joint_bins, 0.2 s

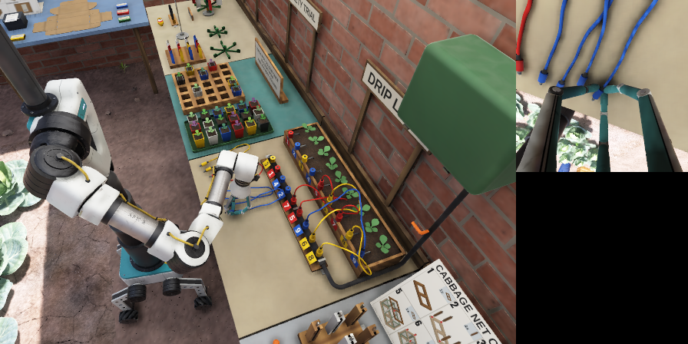R joints 52 30 -78 103 69 -94 158, 448 -70 24, -23 0 -97, 4 -100 -1, 8, tips 0 -13 199, 6 7 197, -5 8 197. Torso joints 427. Base. Camera 436 -760 1156, 10 61 -79, 98 -18 -1

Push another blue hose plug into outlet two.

131 135 127 142 116 136 128 0 128 127 128 130 129 129 126 129 129 128 128 128 128
